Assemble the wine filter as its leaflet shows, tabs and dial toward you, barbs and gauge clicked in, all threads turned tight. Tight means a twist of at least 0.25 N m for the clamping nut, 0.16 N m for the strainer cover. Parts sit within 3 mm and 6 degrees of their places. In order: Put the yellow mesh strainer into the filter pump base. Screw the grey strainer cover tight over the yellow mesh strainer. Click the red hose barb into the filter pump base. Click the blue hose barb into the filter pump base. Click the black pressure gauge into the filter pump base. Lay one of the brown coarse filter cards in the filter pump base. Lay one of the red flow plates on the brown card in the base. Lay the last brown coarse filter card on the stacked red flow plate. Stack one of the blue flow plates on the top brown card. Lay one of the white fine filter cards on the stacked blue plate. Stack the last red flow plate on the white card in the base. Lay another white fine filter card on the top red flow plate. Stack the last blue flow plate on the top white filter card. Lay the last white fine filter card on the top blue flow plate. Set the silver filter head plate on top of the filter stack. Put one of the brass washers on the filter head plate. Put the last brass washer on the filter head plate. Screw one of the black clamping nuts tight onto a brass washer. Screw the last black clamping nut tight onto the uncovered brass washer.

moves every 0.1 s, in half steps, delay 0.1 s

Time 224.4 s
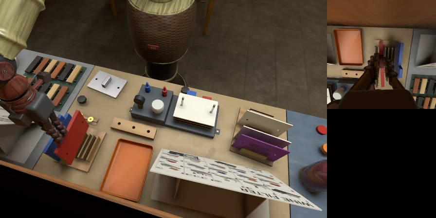C560 R423640312503600491402505517011e461535408

R546474535473470496500
R556480535473470500500
R562486534471472506500
R568490536472476512500
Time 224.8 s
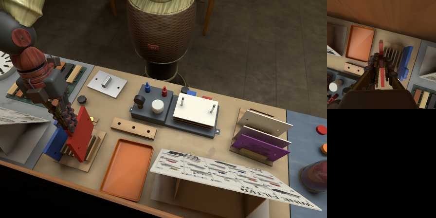C560 R432636318508596472400507494011e465519420

R571492535473478517500
R576496534475480524500
R578500536476484527500
R583502535478486531500
